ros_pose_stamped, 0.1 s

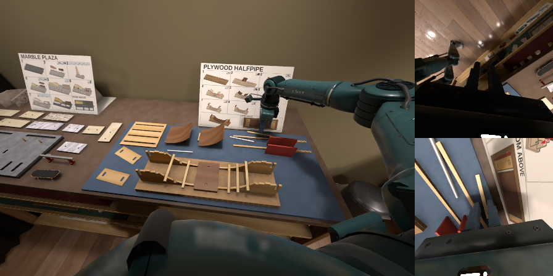R 553 -402 912, -1 -1 -100, 86 -52 0, 16. L 303 444 1012, 0 0 -100, 98 19 0, 18. Base. Head -15 45. Camera 108 -21 1378, 68 -19 -71, -26 -96 0
right_pose: {position: {x: 0.5528, y: -0.4018, z: 0.9125}, orientation: {x: 0.871, y: 0.492, z: -0.007, w: 0.003}}
right_gripper: {position: 0.0157}
left_pose: {position: {x: 0.3029, y: 0.4439, z: 1.0125}, orientation: {x: 0.636, y: 0.771, z: -0.002, w: 0.000}}
left_gripper: {position: 0.0180}
base: {forward: 0.0000, left: 0.0000, turn_left: 0.000}
head: {pan: -0.267, tilt: 0.784}

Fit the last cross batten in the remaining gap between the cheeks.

right_pose: {position: {x: 0.5525, y: -0.4007, z: 0.9011}, orientation: {x: 0.873, y: 0.488, z: -0.002, w: 0.002}}
left_pose: {position: {x: 0.3030, y: 0.4439, z: 1.0125}, orientation: {x: 0.636, y: 0.771, z: -0.002, w: 0.000}}
base: {forward: 0.0001, left: 0.0001, turn_left: 0.000}
